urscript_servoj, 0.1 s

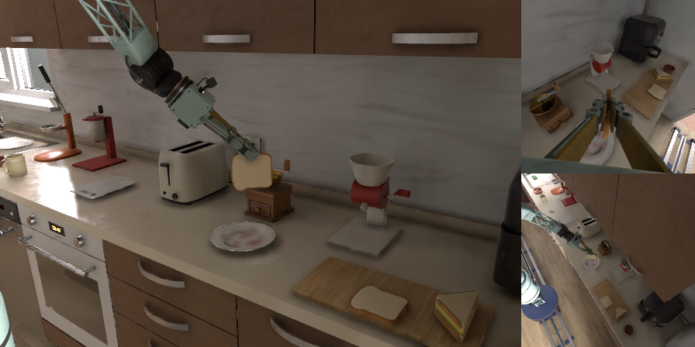R joints 4 19 126 88 -31 -48, 750 -229 302, 47 -55 -69, -79 -61 -5, 7. Torso joints 171. Base. Camera -175 -943 636, 76 56 -32, 59 -81 -2
servoj([0.0741, 0.3401, 2.1953, 1.5287, -0.5440, -0.8371])
rq_move(245)
set_torso([0.171])
set_base([0.000, 0.000, 0.0000])

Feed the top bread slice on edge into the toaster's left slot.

servoj([0.0079, 0.3185, 2.1983, 1.5582, -0.5234, -0.8965])
rq_move(243)
